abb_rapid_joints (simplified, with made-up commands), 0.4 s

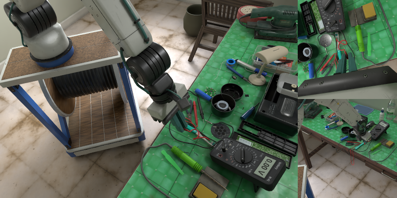R joints -39 32 109 10 15 -6, 741 391 68, 29 29 -91, 60 -79 -6, 8. Camera 1026 284 582, -62 5 -78, 21 97 -10
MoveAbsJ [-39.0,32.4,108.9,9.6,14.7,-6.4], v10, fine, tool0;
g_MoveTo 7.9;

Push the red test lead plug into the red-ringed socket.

MoveAbsJ [-41.8,34.7,102.7,-16.9,20.1,42.1], v300, fine, tool0;
g_MoveTo 0.0;
